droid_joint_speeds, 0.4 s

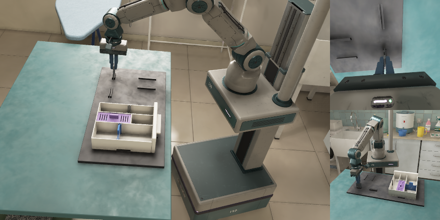R joints -3 40 -29 85 22 60 -103, 616 -156 76, 1 1 -100, 95 -32 0, 5. Torso joints 475. Camera 842 1052 943, -28 -69 -67, -95 30 9

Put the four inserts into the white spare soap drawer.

[-0.01, -0.04, -0.01, -0.02, -0.02, 0.05, 0.02, 1.00, 0.000]
